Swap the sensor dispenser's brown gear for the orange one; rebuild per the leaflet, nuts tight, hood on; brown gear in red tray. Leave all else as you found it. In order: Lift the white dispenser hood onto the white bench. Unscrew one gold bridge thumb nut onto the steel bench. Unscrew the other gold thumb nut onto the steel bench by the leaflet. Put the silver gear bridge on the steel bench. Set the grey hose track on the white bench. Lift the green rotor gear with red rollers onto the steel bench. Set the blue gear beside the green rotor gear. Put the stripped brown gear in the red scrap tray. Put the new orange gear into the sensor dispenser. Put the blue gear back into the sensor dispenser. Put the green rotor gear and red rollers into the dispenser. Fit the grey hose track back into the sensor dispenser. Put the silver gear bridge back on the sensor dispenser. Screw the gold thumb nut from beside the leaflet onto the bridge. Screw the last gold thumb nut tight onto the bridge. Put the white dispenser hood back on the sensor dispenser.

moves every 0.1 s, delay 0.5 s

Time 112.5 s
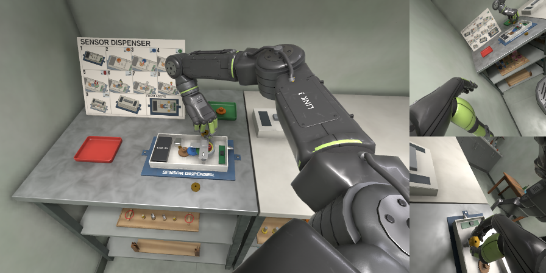C546 R502612366500600500564500423018t514530625i524563626m506563625r490543556l478542551e539545341 L379563215500600501508501400096t515512623i521394624m504394625r487393622l472396602e395573148 E464545

R502499500
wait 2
R502499500500502500500t501509498i499495499m500497499
R502499500500509500500t500503500i500498500m500499500
R502499500500526500500t500499500i500501500m500501500
R502499500500543501500t501497500i500504500m500503500e515504501
R502499500499552501500t501495500i500506500m500505500
R501499500499553501500t502495499m500505499r500499502l500499501e533503498
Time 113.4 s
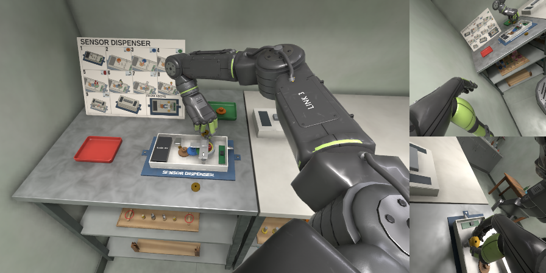C546 R502613366500600500564500423018t514530625i524563626m506563625r490543556l478542551e539545341 L379563215500600501508501400096t515512623i521394624m504394625r487393622l472396602e395573148 E464545

R501499500499553501500t501498500m500503500r500498506l501498505
R501498499500553501500t501500500m500501500r500498504l500498504e547498492
R501498499500553501500r500498506l501498504
R501498499500553502500m500499500r500499505l501499503
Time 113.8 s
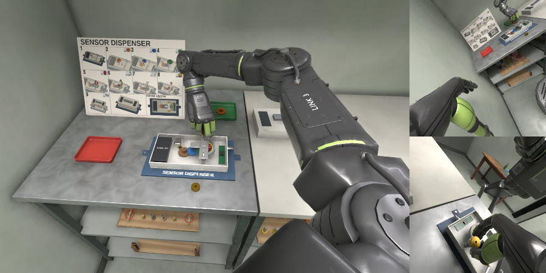C546 R503613367501600501523501403024t514527625i524566626m506566626r490543556l478542551e543547341 L379563215500600501508501400096t515512623i521394624m504394625r487393622l472396602e395573148 E464545

R501498499500553502500e549495480
R501498499500552502500r500500502l500500502
R500498499500547502500
R500497499500542501500r500500501l500500501
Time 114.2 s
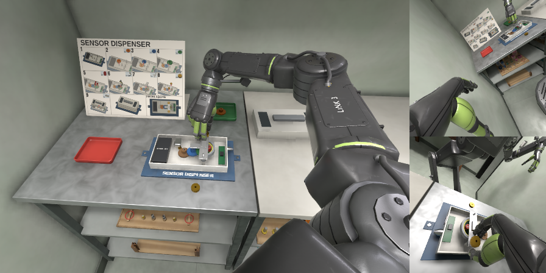C546 R503614366502600500446501416031t515524625i524569626m506570625r490541561l478539555e559549339 L379564215500600501508501400096t515512623i521394624m504394625r487393622l472396602e395573148 E464545

R500498499500538501500l500501501
R499499499500535501500
R499499499499533501500
R499499498499532501500
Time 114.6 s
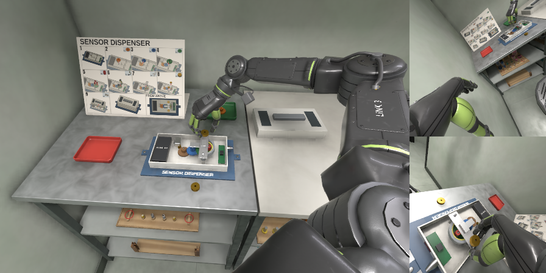C546 R503613367501600500402501479030t515524625i524569626m506569625r490540565l479538558e579546331 L379563215500600501508501400096t515512623i521394624m504394625r487393622l472396602e394573148 E464545

R500500498499532501500
R500500500500533500500
R500500500500535500500
R499499500500539500500
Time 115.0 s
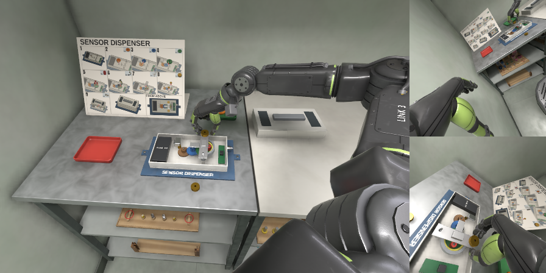C546 R503613367501600500406501534030t515524625i524570626m506569625r490540566l478539559e588545325 L379563215500600501508501400096t515512623i521394624m504394625r487393622l472396602e394572148 E464545

R500499501499544500500
R500500501499548500500
R500501500499551500500
R499500500500552500500
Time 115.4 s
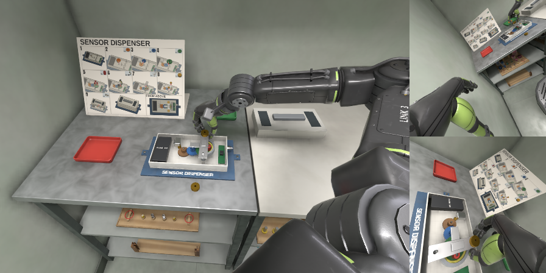C546 R503613366501600499433501575030t515524625i524570626m506569625r490540566l478539559e589545325 L379563215500600501508501400096t515512623i521394624m504394625r487393622l472396602e394572148 E464545

R498500500499553500500t504500500e449498519
R497500500499554500500t509499500
R495500500499554500500t514498501e454501511
R497502499498554499500t507499500e456505508
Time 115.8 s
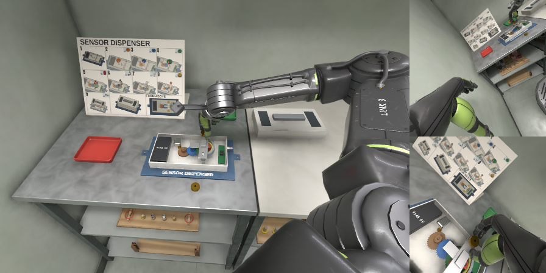C546 R503612366500600499485501599030t514524625i524570626m506569625r490540566l478539559e580544331 L379563215500600501508501400096t515512623i521394624m504394625r487393622l472396602e394572148 E464545

R499499499499553499500t500500501e463494504
R501499499499546500500t498500500e467486502
R502499500499535500500t498500500e478489500
R502499500500521500500
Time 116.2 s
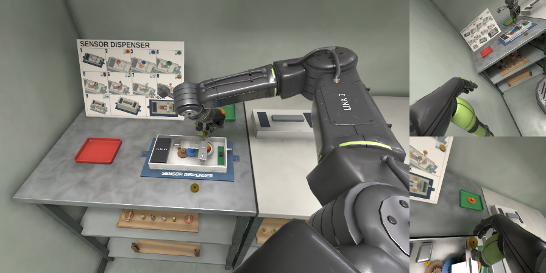C545 R503613367499600501559500580029t510526624i524570626m506569625r490540566l478539559e561545338 L379564215500600501508501400096t515512623i521394624m504394625r487393622l472396602e394573148 E464545

R501499500500509500500
hold
hold
Rt500501500i500497499m500499500
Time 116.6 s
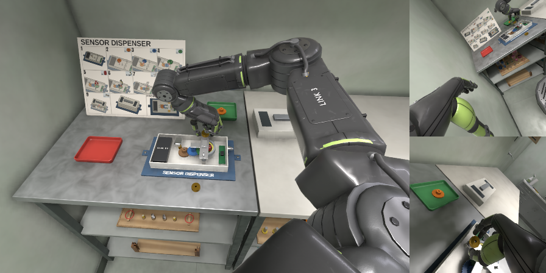C546 R503613366500600500599500517030t516524625i524570626m506569625r490540566l478539559e545542340 L379563215500600501508501400096t515512623i521394624m504394625r487393622l472396602e395573148 E464545

Rt500505500i500493499m500495500
hold
Rt500505500i500496500m500495500
Rt500499500i499501500m500495500
Rm500495500
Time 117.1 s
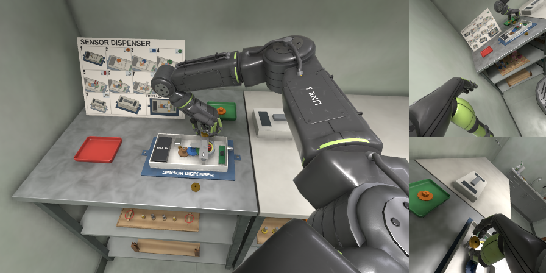C546 R502613366500600500600500498030t515524624i524569626m506569625r490540566l478539559e542542340 L379563215500600501508501400096t515512623i521394624m504394625r487393622l472396602e395573148 E464545

Rt500504499i499498500m500499499
Rt501510498i500495499m500498498r500500498l501500499
Ri500496499r500500497l501500497
R501499500500486500500t500507498m500498499r500500497e505493499
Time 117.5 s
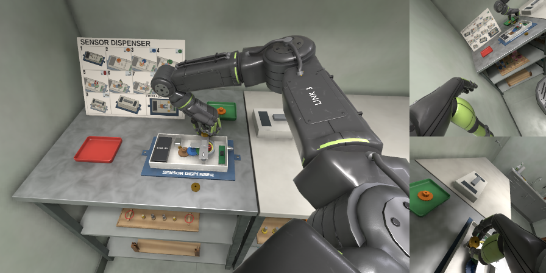C546 R502613366500600500600500498021t515528625i524564625m506564625r490540566l478539559e542542340 L379563215500600501508501400096t515512623i521394624m504394625r487393622l472396602e395573148 E464545

R502499500500464500500t500507498m500497499r500500497l500500497
R502499500501450500500t500508498i499496499r500500497
R502499500501447500500t500509498m500496499r500500497l500500498e531491496
R502498500501447500500t500510498i499495499r500500497l501501498
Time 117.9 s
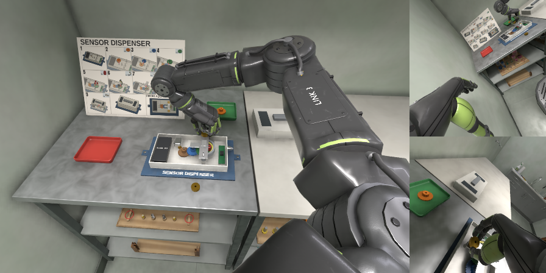C546 R503613366500600500600500498020t515528624i524564625m506563625r490540566l479539559e542542340 L379563215500600501508501400096t515512623i521394624m504394625r487393622l472396602e394573148 E464545

R502498500500447500500t501511497m500496498l501501498e541494491
R501499500500446500500i499494498m500495498r500501497l500501498
R501499500501447500500t500511497e551512485
R501498500501447501500l500501498
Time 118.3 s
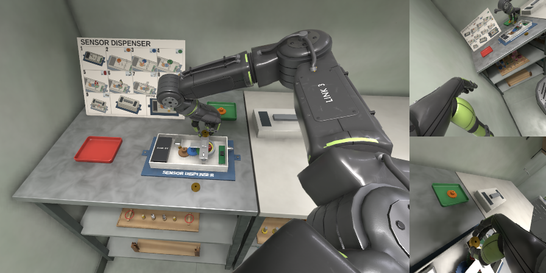C546 R503613366500600500586500551019t515529624i524564625m506563625r490540561l479539555e548539340 L379563215500600501508501400096t515512623i521394624m504394625r487393622l472396602e395573148 E464545

R502498500501447501500
R501497500501451501500r500501499l500501499
R501497500501458500500
R501498500500462500500
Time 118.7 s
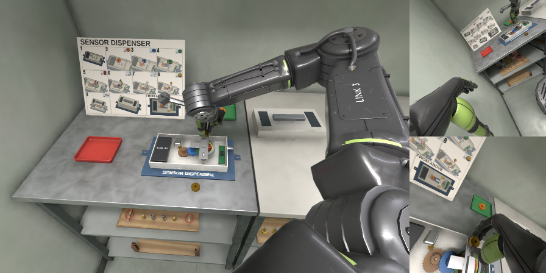C546 R502613366501600499523501597018t516530624i524564625m506562625r490541558l479541552e565537336 L379563215500600501508501400096t515512623i521394624m504394625r487393622l472396602e395573148 E464545

R501498500500465501500t498509497r499502499e509498493
R501497500500468501500
R501497501500470501500e502503499
R501498501500469500500
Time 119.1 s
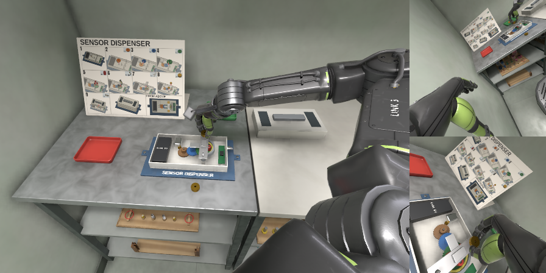C546 R502613366501600500457501590019t516530624i524564625m506563625r490541557l478542551e584542327 L379563215500600501508501400096t515512623i521394624m504394625r487393622l472396602e394573148 E464545

R501497501500468500500
R501498501499466500500
R501498501499464500500
R501498500499459500500
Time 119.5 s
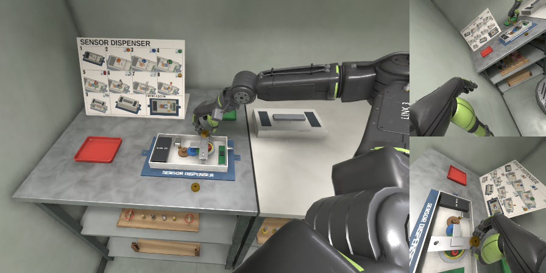C546 R503613366501600500413501550019t516530624i524565625m506563626r490543556l478542551e589542324 L379563215500600501508501400096t515512623i521394624m504394625r487393622l472396602e394573148 E464545

R501498500500454500500
R501498500499450500500
R501499500499447500500e451502520
R501499499500446499500
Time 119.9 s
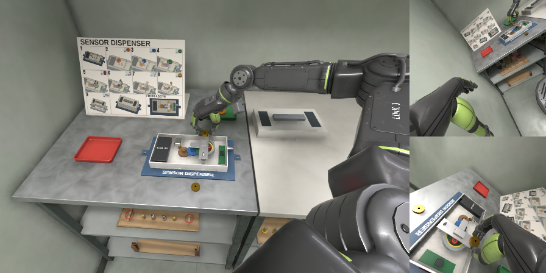C546 R503613366501600501400501502019t516531624i524565625m506563626r490543556l478542551e586544327 L379563215500600501508501400096t515512623i521394624m504394625r487393622l472396602e394573148 E464545

R500498499500447499500t501508498i499492498m500493497
R501499499500447499500
R501500499500447499500e456499505
R501500500501446499500
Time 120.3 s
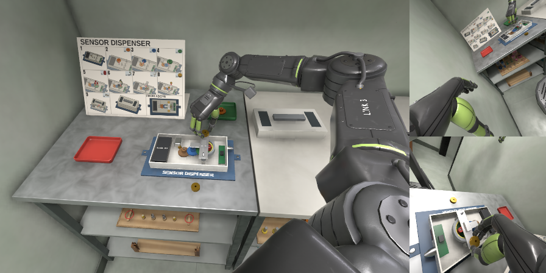C546 R503613366500600501423501436019t515531624i524565625m506564626r490543556l478542551e573547334 L379563215500600501508501400096t515512623i521394624m504394625r487393622l472396602e394573148 E464545

R501499500501448499500e471495501
R501499500500459499500
R501499500500471499500t503511498i499495499
R502496500500485500500
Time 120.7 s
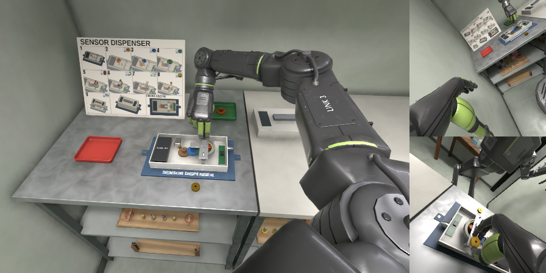C546 R503613366499600500493500400019t514530624i524563625m506563625r490543556l478542551e553548340 L379563215500600501508500400096t515512623i521394624m504394625r487393622l472396602e395573148 E464545

R502493500500495500500
hold
R501497499
hold
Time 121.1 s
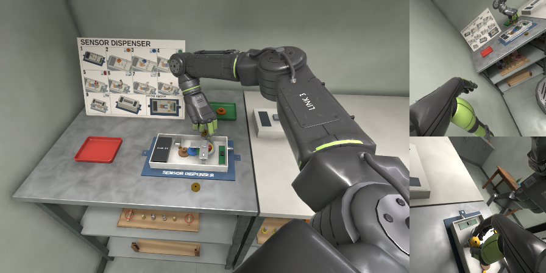C546 R503613367500600500558500418019t514529624i524563625m506563625r490543556l478542551e540547341 L379563215500600501508501400096t515512623i521394624m504394625r487393622l472396602e395573148 E464545

hold
hold
hold
hold
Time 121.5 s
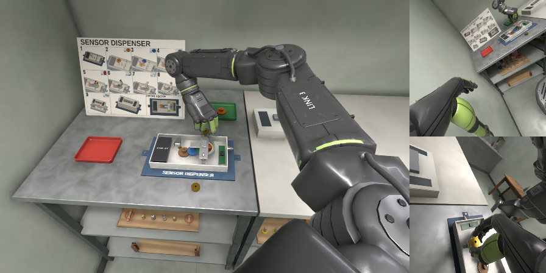C546 R503611367500600500565500424019t516529625i524563625m506562625r490543556l478542551e540546341 L379563215500600501508501400096t515512623i521394624m504394625r487393622l472396602e395573148 E464545

hold
R500500499
hold
R501499500
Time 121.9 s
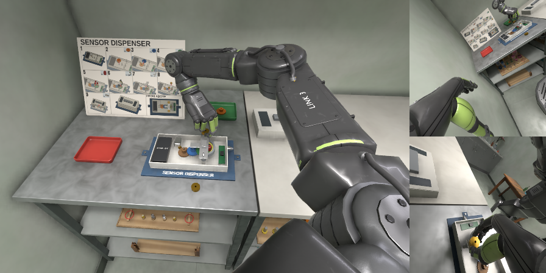C546 R503611366500600500564500424019t516529625i524563625m506562625r490543556l478542551e540545340 L379563215500600501508500400096t515512623i521394624m504394625r487393622l472396602e395573148 E464545

hold
R501497500t500510497i499494498m500496499
R501492499t499509498e501493499
R500487500500502500500t499508498i499495498m500497499
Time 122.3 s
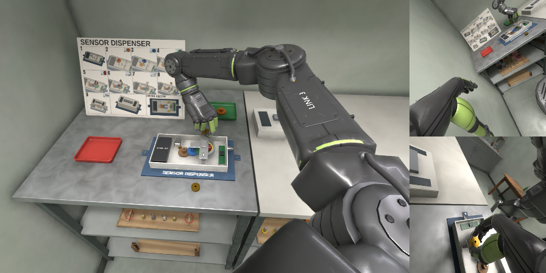C546 R503611366500600500564500423019t516529625i524563625m506562625r490543556l478542551e539546341 L379563215500600501508501400096t515512623i521394624m504394625r487393622l472396602e395573148 E464545

R497488503500513500500t500508498
R493492507500525501500t501508498i499496499
R490497509500533500500
R488498510500536500500t501507498r500500501e491506500
R488498510500537501500e495504501
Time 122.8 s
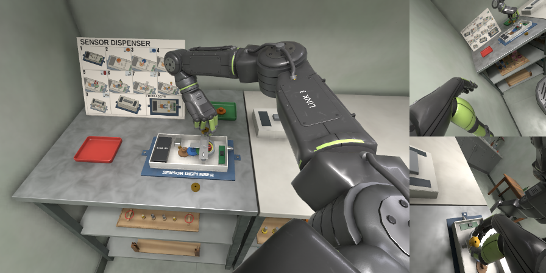C546 R502609366500600500564500423019t515529625i524563625m507563625r490543556l478542551e539544340 L379563215500600500508500400096t515512623i521394624m504394625r487393622l472396602e395572148 E464545

R489497511500538501500l500499501e502504500
R489498510500538501500e507503501
R489498510500538501500
R489497511500538501500
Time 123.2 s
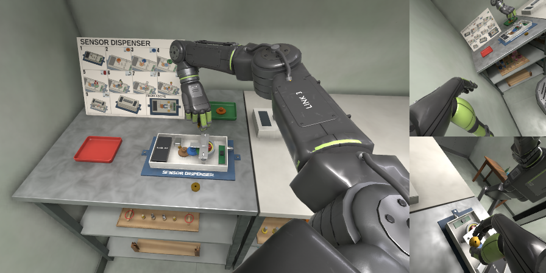C546 R499606369500600500536500407019t515529624i523563625m507563625r490543556l478542551e537545340 L379563215500600501508501400096t515512623i521394624m504394625r487393622l472396602e394572148 E464545

R489497511500538501500
R489497510500537501500
R489497510500537501500e527495498
R488497510500537501500e526493497
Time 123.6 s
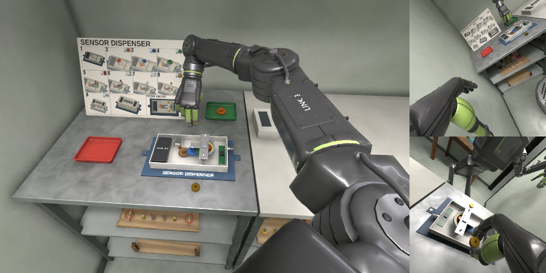C546 R493606374501600500474500404019t515529624i523563625m507563625r490543557l478541552e537547340 L379563215500600501508501400096t515512623i521394624m504394625r487393622l472396602e395573148 E464545

R488497510500538501500e524491497
R488498510501538501500
R488498509501537501500
R489503509500537501500
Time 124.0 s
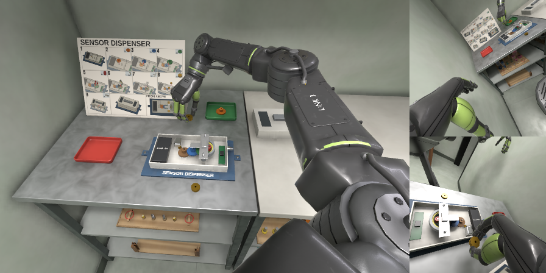C546 R488606379501600500425500434019t515529624i523563625m507563625r490543557l478541552e545548340 L379563215500600501508501400096t515512623i521394624m504394625r487393622l472396602e395573148 E464545

R489511509500535501500e504489498
R491528506501526501500e497496500
R495542503501515500500e492508502
R499543501501507500500e492516503
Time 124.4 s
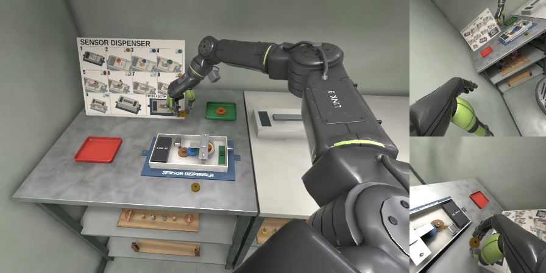C546 R482605384501600499401501485019t515529624i523563625m507563625r490543557l478541552e555544339 L379563215500600500508500400096t515512623i521394624m504394625r487393622l472396602e395573148 E464545

R500535500e492516503
R500522499
R501511499
R502505499
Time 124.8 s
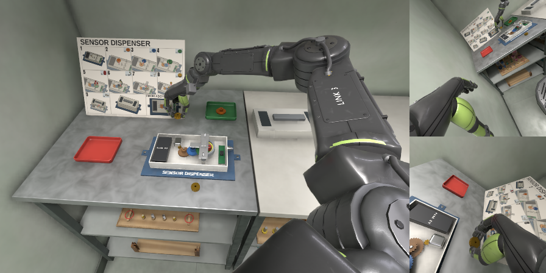C546 R477614388500600499404500530019t515529624i523563625m507563625r490543557l478541552e557541339 L379563215500600501508501400096t515512623i521394624m504394625r487393622l472396602e394573148 E464545

hold
hold
hold
Rt501504499i500498499m500499499
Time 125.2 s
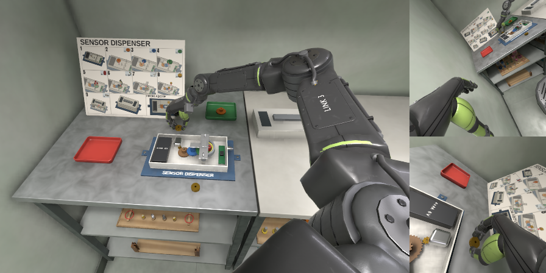C546 R477627388500600500406500533019t515529624i523563625m507563625r490543557l478541552e554547340 L379563215500600501508501400096t515512623i521394624m504394625r487393622l472396602e395573148 E464545

Rt500499500i500499500m500499500
Rt500498500i500502500m500502500
Rt500498500i500503500m500503500
hold
Rt500499500
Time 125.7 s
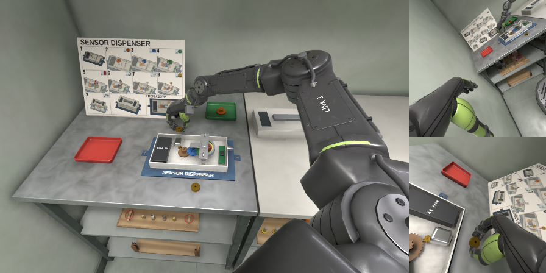C546 R477628388500600500406500533019t515528624i523563625m507563625r490543557l478541552e554548340 L379563215500600501508501400096t515512623i521394624m504394625r487393622l472396602e395573148 E464545

R501493499t500501500i500501500m500502500r500500503l500500502
R501483499t500501500r500498506l501498505
R501473499r500499503
R501468499r500497504l500500503
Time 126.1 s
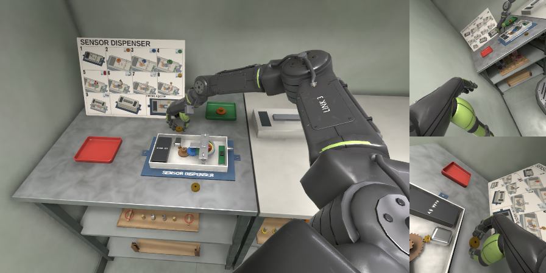C546 R477628388500600500406500533023t515526624i524565625m507565625r490543557l478541552e554548340 L379563215500600501508501400096t515512623i521394624m504394625r487393622l472396602e395573148 E464545

R504465495500499500500r500498504l500500503e510480496
R510463487499497500500l501499502e517479494
R519470477499494500500l501499502
R526484468500492500500r500501501e539499488
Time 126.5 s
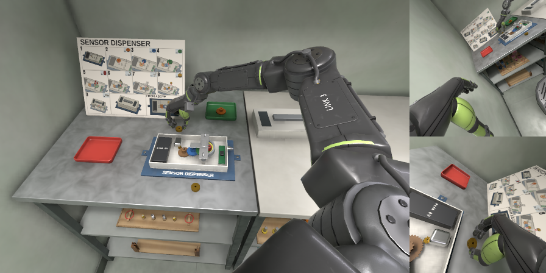C546 R477625388500600500406500533025t515526624i524567625m507567625r490542560l478540554e555547339 L379563215500600500508500400096t515512623i521394624m504394625r487393622l472396602e395573148 E464545

R529495464500492500500
R530500463500491500500
R530502463500491500500
R530503463499491499500
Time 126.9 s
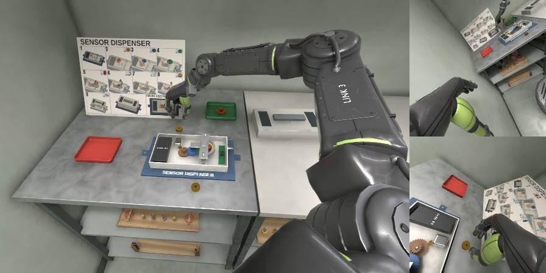C546 R480609384500600500405500530025t515527624i524567625m507567625r490540565l479539559e560538338 L379563215500600500508500400096t515512623i521394624m504394625r487393622l472396602e395573148 E464545

R525503469499492499500
R517504478499494500500
R510503487
R504502495
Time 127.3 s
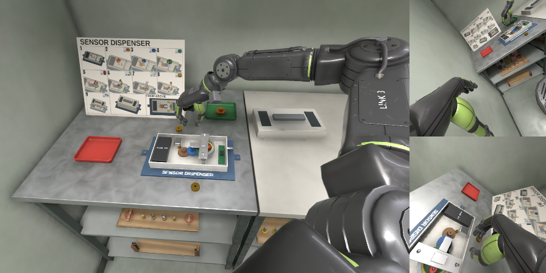C546 R492607368500600501402500518025t515527624i524567625m507567625r490540566l479539559e577539332 L379563215500600501508501400096t515512623i521394624m504394625r487393622l472396602e394572148 E464545

hold
hold
hold
hold
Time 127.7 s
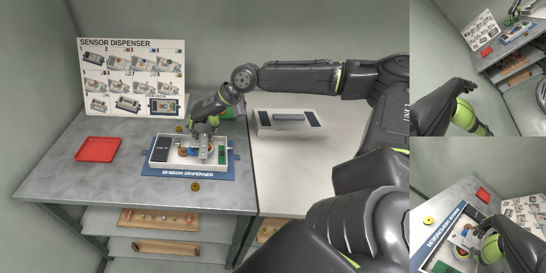C546 R501608356500600500400500508025t515527624i524567625m507567625r490540566l479539559e589543324 L379563215500600501508501400096t515512623i521394624m504394625r487393622l472396602e394572149 E464545

hold
hold
hold
hold
R500506499501499500500
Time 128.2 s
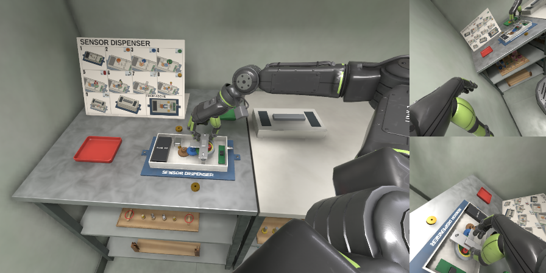C546 R502608356500600500400500508025t515527624i524567625m507567625r490540566l479539559e590544324 L379563215500600501508501400096t515512623i521394624m504394625r487393622l472396602e394572148 E464545

R499512497
R500514498
R500512499
hold
R500501500
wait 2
